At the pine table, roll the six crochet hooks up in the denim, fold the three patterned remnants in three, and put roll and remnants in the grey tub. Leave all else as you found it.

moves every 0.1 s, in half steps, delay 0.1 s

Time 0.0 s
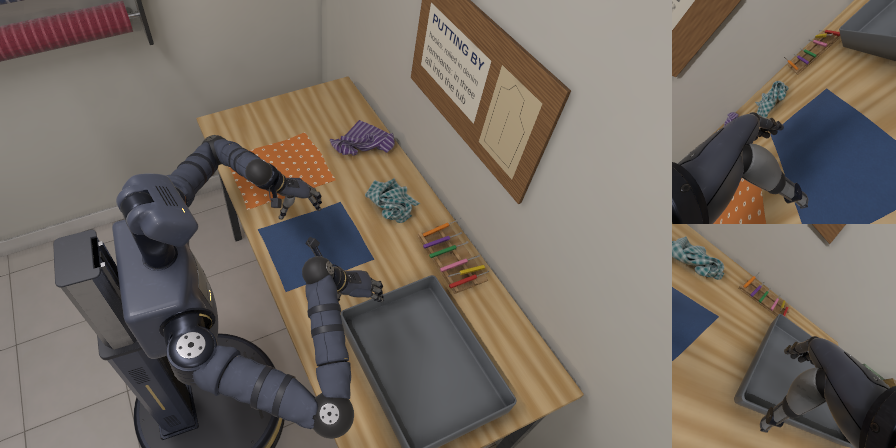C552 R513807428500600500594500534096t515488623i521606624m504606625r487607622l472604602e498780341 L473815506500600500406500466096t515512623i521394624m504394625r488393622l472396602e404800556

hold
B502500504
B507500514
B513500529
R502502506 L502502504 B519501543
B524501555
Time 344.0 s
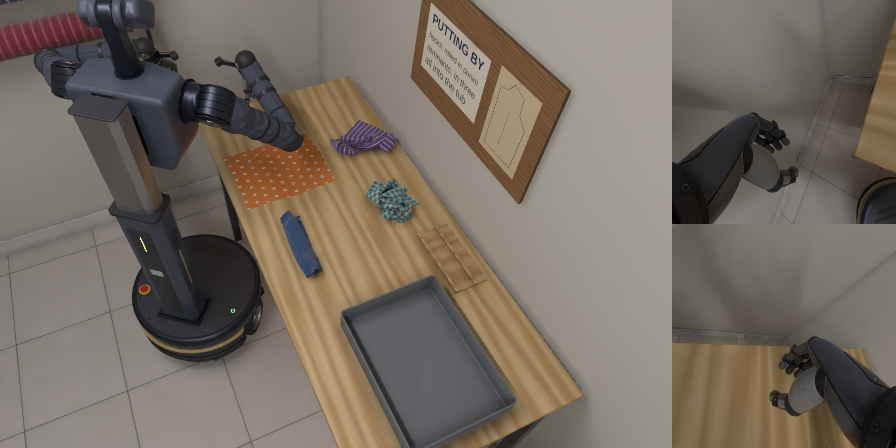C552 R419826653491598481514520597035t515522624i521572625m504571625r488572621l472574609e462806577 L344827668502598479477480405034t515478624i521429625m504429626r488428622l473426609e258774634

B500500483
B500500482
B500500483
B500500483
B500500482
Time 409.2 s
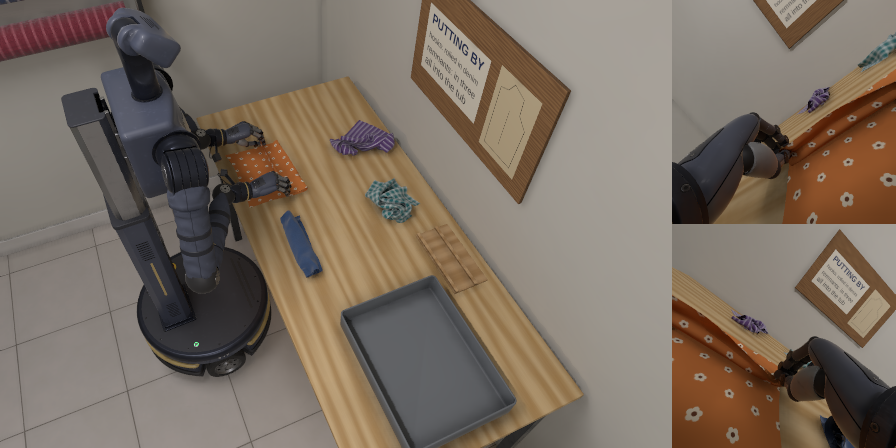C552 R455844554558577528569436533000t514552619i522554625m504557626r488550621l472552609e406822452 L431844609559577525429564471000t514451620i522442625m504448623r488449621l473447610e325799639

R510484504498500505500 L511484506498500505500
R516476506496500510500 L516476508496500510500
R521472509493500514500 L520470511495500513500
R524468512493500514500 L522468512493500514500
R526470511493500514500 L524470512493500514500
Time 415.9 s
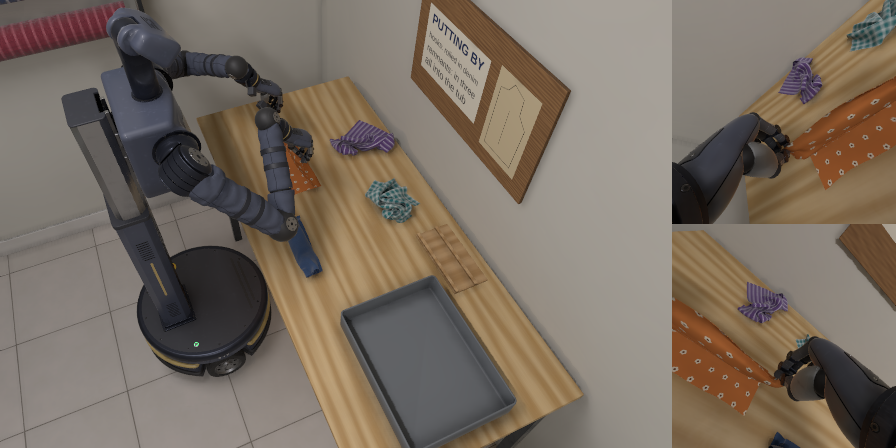C552 R469811561496600498590505543000t514553619i522554625m504558626r488550621l472552609e461806485 L443811615496600498408495462000t515449620i523441625m504448623r488449621l473447610e363790654

R470532485498500505500 L470532486500500504500
R470532485 L470534485498500505500
R472532486499500503500 L470534486
R472532486499500503500 L471532488499500503500
R476528488497500503500 L476526490499500503500
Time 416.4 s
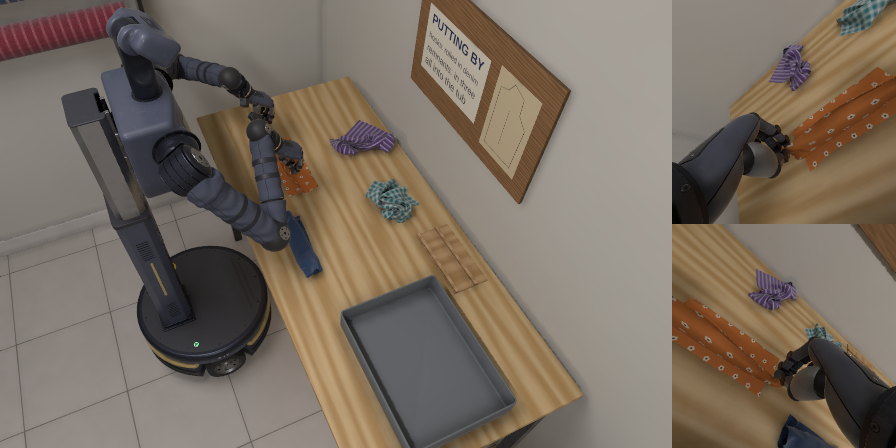C552 R461820557493600497590508543000t514553619i522554625m504558626r488550621l472552609e455811479 L435820611492600497408492462000t515449620i523441625m504448623r488449621l473447610e355792653

R484518492 L484518492
R494510496 L492510497
R499504498 L497502499
hold
hold
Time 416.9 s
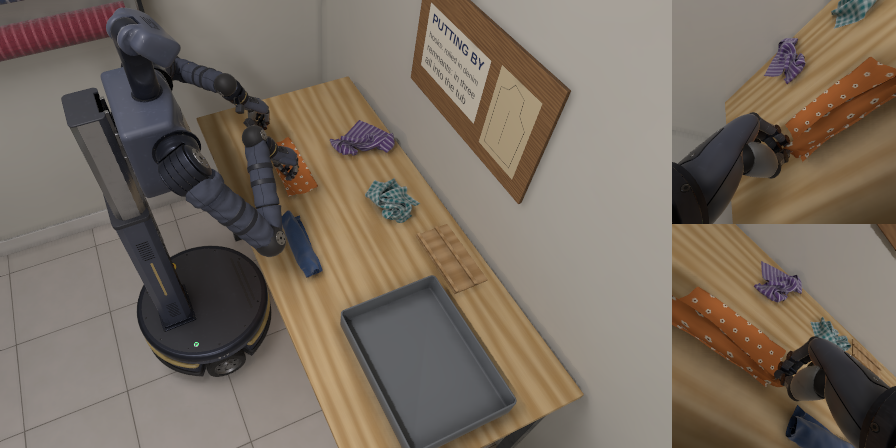C552 R457825555491600496590510543000t514553619i522554625m504558626r488550621l472552609e452813477 L431825609491600496408491462000t515449620i523441625m504448623r488449621l473447610e352792652

hold
R508502503499500503500 L506504504499500503500
R516508506498500505500 L515510509498500505500
R524516510497500508500 L524516512497500508500
R530520514497500508500 L530518514497500508500e526502500
R532520515497500508500 L530520515497500508500
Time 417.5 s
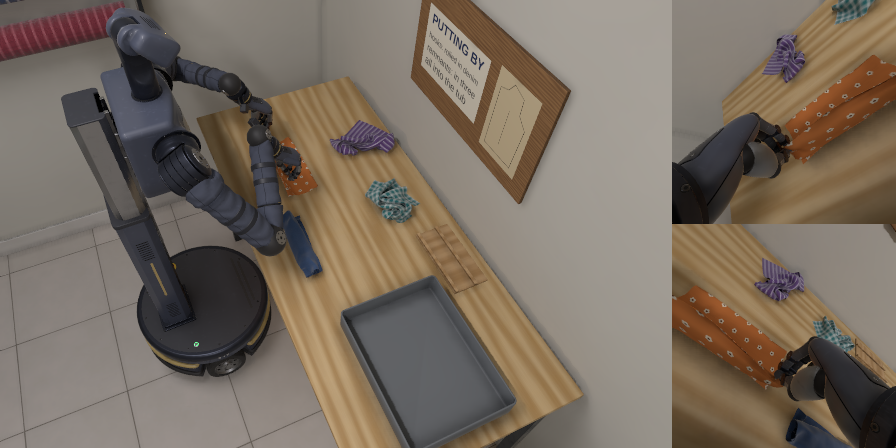C552 R460826556488599494589513543000t514553619i522554625m504558626r488550621l472552609e453813477 L434826610488599495408487462000t515449620i523441625m504448623r488449621l473447610e354793652

R530522515495500509500 L530522515496500510500
R530524514493500514500 L530524514495500513500
R530524514492500516500 L530524514494500516500
R532524515492500516500e514488518 L530524515492500518500
R532526515492500518500 L530526515492500518500
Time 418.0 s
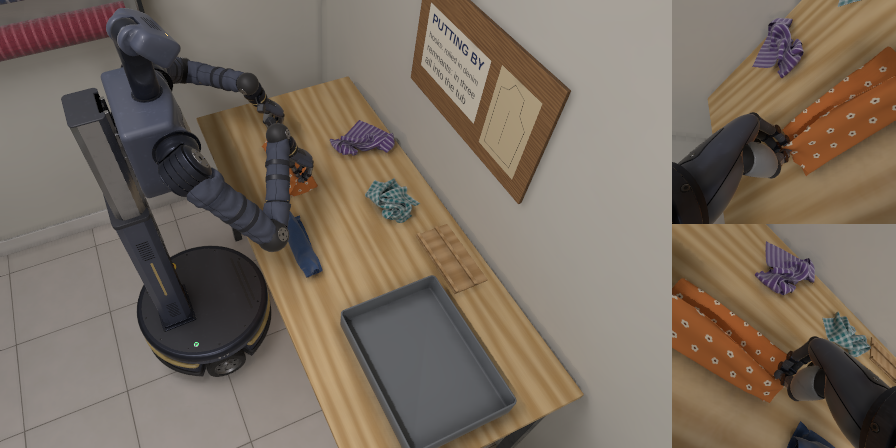C552 R467832560477597489587526542000t514553619i522554625m504558626r488550621l472552609e454812481 L442833614477597490411475463000t515449620i523441625m504448623r488449621l473447610e363795651

R530528514491500521500 L530528515491500521500
R530528514490500522500 L530528514491500521500
R530528514490500522500 L530526514492500523500
R529526512490500522500 L527526513490500524500
R524522510491500519500 L522522510492498518500
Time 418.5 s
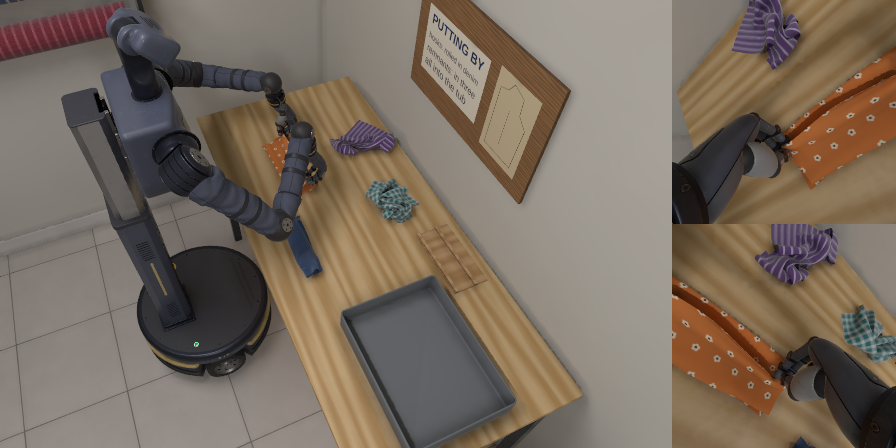C552 R475840564458589480580546539000t514553619i522553625m504558626r488550621l472552609e458809488 L449840618457589483418454466000t515449620i523441625m504448624r488449621l473447610e375796647

R516514506493500514500e516482517 L515516509495498513500
R508506503e515488505
R502502499e506496500 L503500501
L500498500500500500500
hold
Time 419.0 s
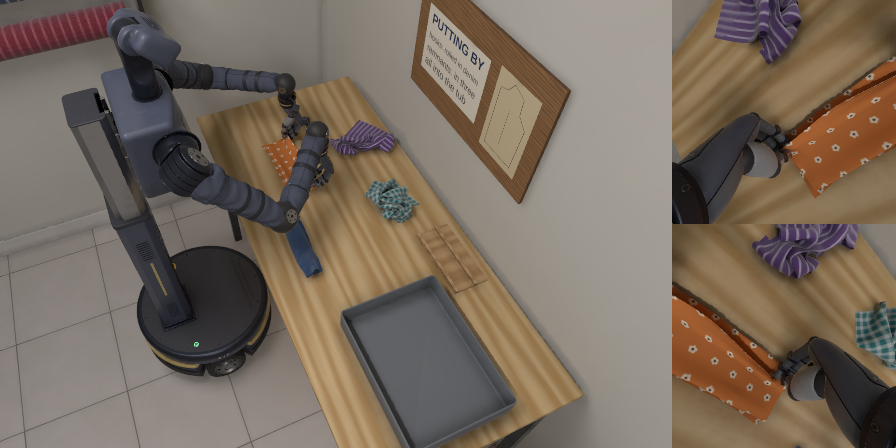C552 R478843565449582476574557536000t514553619i522553625m504558626r488550621l472552609e461806493 L453843619448583478423444468000t515449620i523441625m504448624r488449621l473447610e382797644

hold
hold
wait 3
R502498499t505513492i498487494m500491495r500502500l500502500 Lt504485492i497516494m500504498r500498501l499499500
R503498501t503497500i499498498m500499497r500509501l500507501 L501498502t502501499i497506497m500495500r500492501l499492500
R503496501t502479505i499509500m500507499r500514501l500513500 L503496501t500519504i498495499m500487501r500486500l500488500
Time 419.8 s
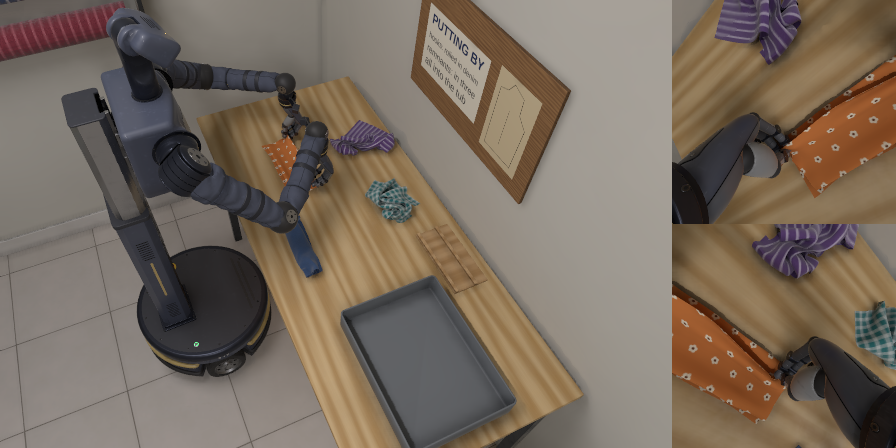C552 R478843565449583476574556536000t514553619i523553625m504558626r488550621l472552609e461806493 L453843619448583478424444468000t515449620i523441625m504448624r488448622l473446610e382796644

R503496501t501473506i499514501m500509499r500510500l500515500 L503496501t500525505i498492500m500487502r500489500l500488500
R504494500t502471506i498514501m500508500r500509499l500510500 L503496501t500526505i499491501m500488502r500491500l501493500
R504494500t500487501i499507500m500504500l500505500 L503494503t500511502i500495501m500495501l500495500
R504496500t500497500i499501500r500504500 L504496505t500502500i500499500
R508498499t500502500i500499500 L503498507
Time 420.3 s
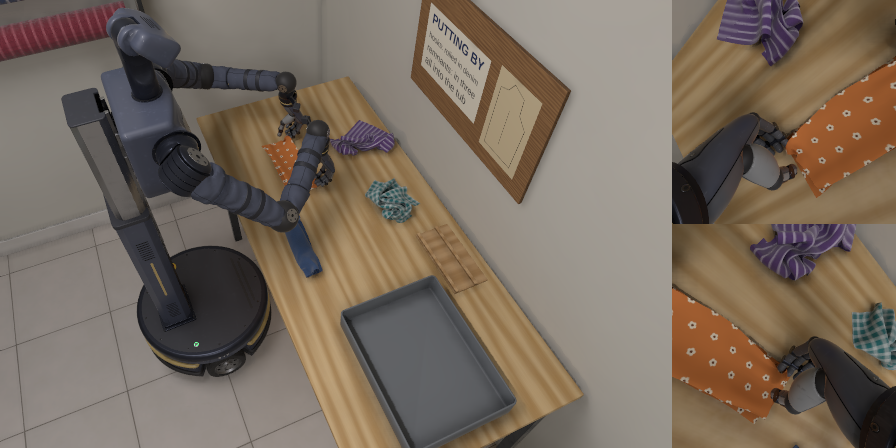C552 R479842565449583476574556536029t515524625i521569625m504568625r487566621l472569610e461805493 L453842620448583478424444468028t515476625i521432626m504432626r488433622l473432610e382796645

R513498495501500497500m500499500 L505496511501500497500
R516496491502500495500 L505496517502500495500
R521492487505500491500 L504494524505500491500
R526488485505500487500 L504490531505500487500
R525480487508500484500 L506478530508500482500
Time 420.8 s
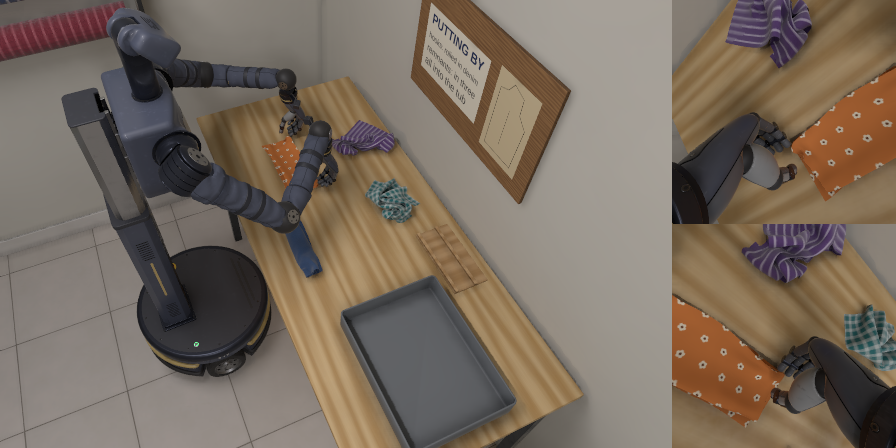C552 R483841564452585477577553537026t515526625i521568625m504567625r487568622l472569609e462804491 L455841624451585480422447467027t515474624i521433625m504432626r488432622l472430610e381795646

R522470491510500478500 L506468524510500476500
R516458496513500475500 L506458515511500474500
R509448501514500472500 L507448506512500471500
R504442505514500470500 L508442499512500471500
R501442508513500473500 L507442495512500471500
